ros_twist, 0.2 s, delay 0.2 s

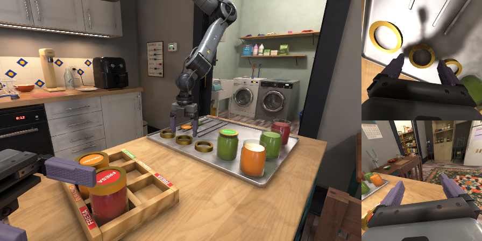R 582 -138 172, 66 74 -10, 75 -66 0, 94. L 189 287 49, 0 0 -100, 80 60 0, 86. Base. Camera 809 -109 330, -81 50 -30, 52 86 1

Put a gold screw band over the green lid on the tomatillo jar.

right_twist: {linear: {x: 0.000, y: 0.000, z: 0.000}, angular: {x: 0.00, y: 0.00, z: 0.00}}
right_gripper: {position: 0.094}
left_twist: {linear: {x: 0.000, y: 0.004, z: -0.051}, angular: {x: 0.00, y: 0.00, z: 0.00}}
left_gripper: {position: 0.086}
cmd_vel: {linear: {x: 0.000, y: 0.000}, angular: {z: 0.00}}
